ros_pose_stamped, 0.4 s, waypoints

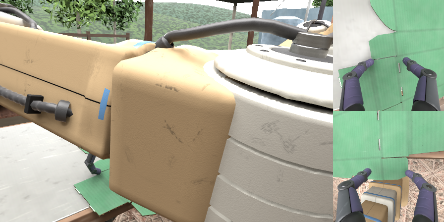R 357 -148 827, 30 28 -91, -1 -95 -30, 81, tips 0 -49 146, 0 48 146. L 520 149 829, 29 -28 -91, -3 -96 29, 68, tips 0 42 146, 0 -43 146. Base. Camera -18 402 1183, 73 -60 -32, -63 -78 4
right_pose: {position: {x: 0.3569, y: -0.1484, z: 0.8265}, orientation: {x: -0.977, y: 0.029, z: -0.149, w: 0.147}}
right_gripper: {position: 0.0808}
right_thumb: {thumb_x: 0.0000, thumb_y: -0.0491, thumb_z: 0.1462}
right_index: {index_x: 0.0000, index_y: 0.0483, index_z: 0.1462}
left_pose: {position: {x: 0.5202, y: 0.1489, z: 0.8285}, orientation: {x: 0.978, y: 0.006, z: 0.147, w: 0.146}}
left_gripper: {position: 0.0681}
left_thumb: {thumb_x: 0.0000, thumb_y: 0.0421, thumb_z: 0.1464}
left_index: {index_x: 0.0000, index_y: -0.0426, index_z: 0.1464}
base: {forward: 0.0000, left: 0.0000, turn_left: 0.000}

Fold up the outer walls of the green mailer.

right_pose: {position: {x: 0.3417, y: -0.1543, z: 0.8235}, orientation: {x: -0.978, y: 0.032, z: -0.142, w: 0.149}}
right_gripper: {position: 0.0800}
right_thumb: {thumb_x: 0.0000, thumb_y: -0.0497, thumb_z: 0.1463}
right_index: {index_x: 0.0000, index_y: 0.0474, index_z: 0.1466}
left_pose: {position: {x: 0.5084, y: 0.1398, z: 0.8267}, orientation: {x: 0.980, y: 0.000, z: 0.129, w: 0.153}}
left_gripper: {position: 0.0645}
left_thumb: {thumb_x: 0.0000, thumb_y: 0.0419, thumb_z: 0.1460}
left_index: {index_x: 0.0000, index_y: -0.0388, index_z: 0.1465}
base: {forward: -0.0006, left: 0.0004, turn_left: 0.000}
